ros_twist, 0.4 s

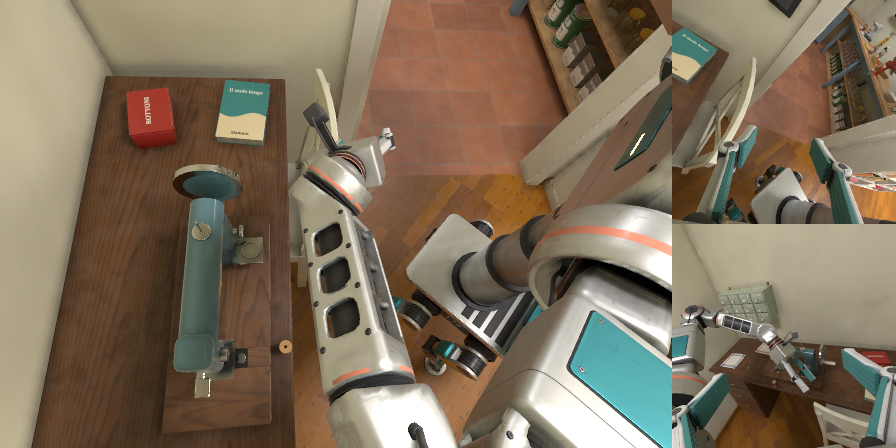R 356 48 676, 27 89 -35, 95 -30 -2, 144. L 458 243 352, 27 -73 -62, -65 -62 44, 75. Camera 280 613 918, 18 -35 -92, -75 -65 10

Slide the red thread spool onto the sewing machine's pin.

right_twist: {linear: {x: 0.000, y: 0.000, z: 0.000}, angular: {x: 0.00, y: 0.00, z: 0.00}}
right_gripper: {position: 0.144}
left_twist: {linear: {x: 0.006, y: 0.132, z: -0.196}, angular: {x: 0.03, y: 0.10, z: 0.69}}
left_gripper: {position: 0.064}
